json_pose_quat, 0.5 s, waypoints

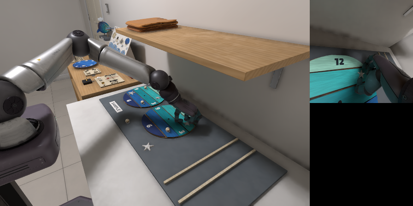R 631 -81 17, 0 0 -100, 78 -62 0, 20, tips 17 23 107, 16 73 109, 7 44 67, -10 41 58, -22 42 54. Base. Camera 224 -547 492, 41 75 -52, 86 -50 -4
{"arm": {"position": [0.631, -0.081, 0.017], "rotation": [0.000, 0.901, 0.434, 0.000], "gripper": 0.020, "thumb": [0.017, 0.023, 0.107], "index": [0.016, 0.073, 0.109], "middle": [0.007, 0.044, 0.067], "ring": [-0.010, 0.041, 0.058], "little": [-0.022, 0.042, 0.054]}, "base": [0.000, 0.000, 0.000]}

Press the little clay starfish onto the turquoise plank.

{"arm": {"position": [0.629, -0.084, 0.020], "gripper": 0.014, "thumb": [0.018, 0.028, 0.107], "index": [0.018, 0.065, 0.108], "middle": [0.006, 0.044, 0.074], "ring": [-0.010, 0.040, 0.066], "little": [-0.021, 0.039, 0.060]}}
